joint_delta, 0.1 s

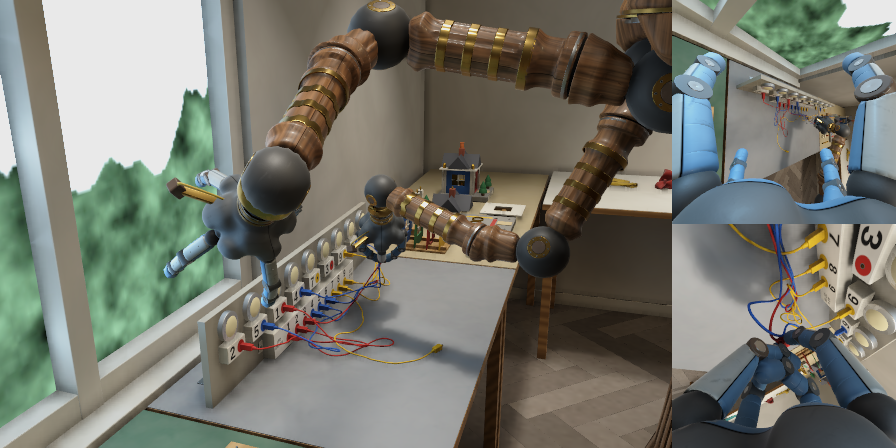R joints -53 33 65 94 -59 -85 52, 710 -311 145, 17 -55 -82, 25 -78 57, 0, tips 0 18 150, 13 0 178, 0 -24 110, -13 0 178. L joints -5 103 112 104 -61 -114 57, 704 455 439, 61 -61 -51, 56 -13 82, 195, tips 0 110 179, 110 0 179, 0 -110 179, -110 0 179. Torso joints 424. Base. Camera 186 1276 747, 37 -88 -29, -93 -38 -3

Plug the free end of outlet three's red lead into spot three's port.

R486456496549594524371500t500504495i481499488m500498504r519500488 L500500500500500501500500 B500500500
